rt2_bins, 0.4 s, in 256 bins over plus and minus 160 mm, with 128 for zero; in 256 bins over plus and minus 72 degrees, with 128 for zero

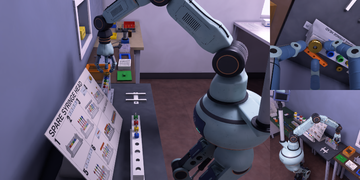R 489 -311 939, 0 1 -100, -2 100 1, 38, tips 0 -27 146, 23 14 146, -23 14 146. Base. Camera 401 823 1452, -5 -87 -49, -100 5 1

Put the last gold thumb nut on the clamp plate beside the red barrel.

0 134 134 149 125 122 131 180 128 126 128 130 129 128 127 129 128 128 128 128
